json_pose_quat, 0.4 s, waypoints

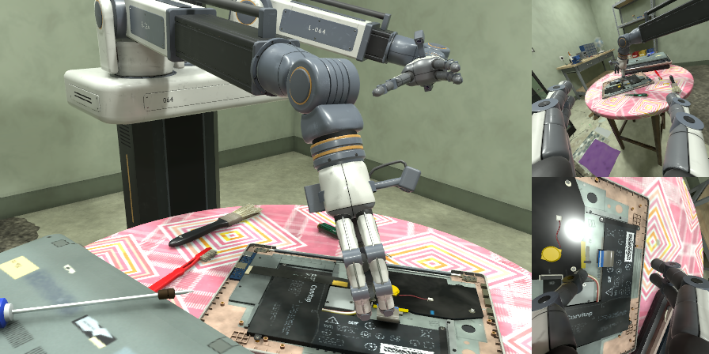R 833 -280 56, 48 -12 -87, 62 -65 44, 89, tips 0 -56 145, 12 50 147, -12 50 147. L 553 160 209, 47 -88 -7, -85 -43 -30, 126, tips 0 75 145, 12 -74 147, -12 -74 147. Camera 1139 -665 367, -74 58 -34, 61 79 0
{"right": {"position": [0.833, -0.280, 0.056], "rotation": [0.158, 0.885, 0.388, 0.202], "gripper": 0.089, "thumb": [0.000, -0.056, 0.145], "index": [0.012, 0.050, 0.147], "middle": [-0.012, 0.050, 0.147]}, "left": {"position": [0.553, 0.160, 0.209], "rotation": [0.257, 0.563, -0.467, 0.632], "gripper": 0.126, "thumb": [0.000, 0.075, 0.145], "index": [0.012, -0.074, 0.147], "middle": [-0.012, -0.074, 0.147]}}

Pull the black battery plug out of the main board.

{"right": {"position": [0.835, -0.284, 0.052], "rotation": [0.161, 0.884, 0.388, 0.203], "gripper": 0.074, "thumb": [0.000, -0.048, 0.145], "index": [0.012, 0.051, 0.147], "middle": [-0.012, 0.051, 0.147]}, "left": {"position": [0.553, 0.159, 0.209]}}
